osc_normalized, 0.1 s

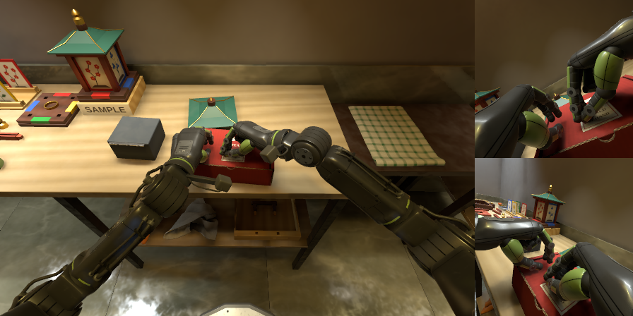R 494 25 87, 5 59 -81, 78 48 40, 0, tips 16 45 123, 24 50 125, 5 43 121, -10 43 57, -22 42 52. L 511 77 88, 59 -18 -79, -80 0 -60, 9, tips 16 -37 123, 24 -61 125, 6 -61 125, -10 -41 66, -22 -39 59. Base. Head 0 50. Camera 95 -2 539, 64 0 -77, 0 -100 0

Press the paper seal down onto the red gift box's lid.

[0.066, -0.005, 0.003, 0.000, 0.000, 0.000, 0.99, -0.002, -0.042, 0.014, 0.015, 0.024, 0.014, 0.000, 0.019, 0.010, 0.000, 0.000, 0.000, 0.000, 0.000, 0.000, 0.000, 0.001, -0.003, 0.000, 0.000, 0.000, 0.27, -0.001, 0.007, 0.000, 0.000, 0.000, 0.000, 0.000, 0.000, 0.000, 0.000, 0.000, 0.000, 0.000, 0.000, 0.000, 0.000, 0.000, 0.000, 0.000, 0.000]
